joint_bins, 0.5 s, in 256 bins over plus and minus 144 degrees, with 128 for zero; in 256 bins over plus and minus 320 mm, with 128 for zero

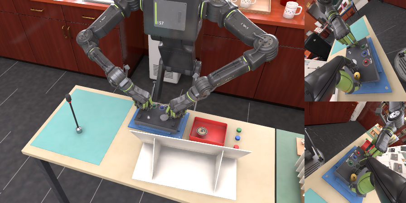R joints 61 32 -80 91 93 -58 -51, 429 -35 864, 0 0 -100, -16 99 0, 31, tips 15 23 125, 24 70 125, 6 70 125, -10 41 66, -22 39 59. L joints 81 51 -111 104 93 -30 -25, 430 143 862, 0 1 -100, -33 94 1, 31, tips 15 -24 125, 24 -69 125, 6 -70 125, -10 -40 66, -21 -39 60. Torso joints 472. Base. Camera 1280 329 1789, -68 -25 -69, -32 95 -2

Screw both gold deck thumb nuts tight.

131 118 127 113 137 109 96 84 128 128 128 128 128 128 128 128 128 128 128 128 128 128 128 109 130 149 139 82 110 185 83 128 128 128 128 128 128 128 128 128 128 128 128 128 128 128 128 128 128 128
